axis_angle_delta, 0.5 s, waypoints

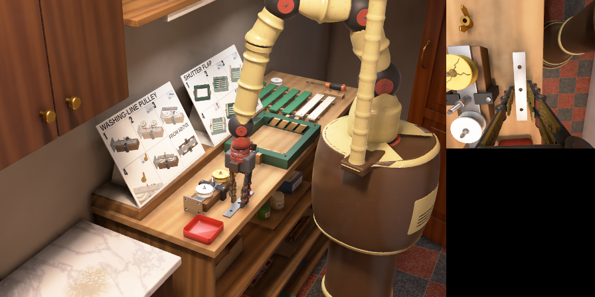R 338 292 23, 0 0 -100, -97 -22 0, 28. Base. Camera -739 1576 1148, 58 -65 -49, -74 -67 1

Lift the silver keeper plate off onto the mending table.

position: 0.0 0.0 0.0; rotation: -0.39 0.84 -0.38 0.1; gripper: 4.3
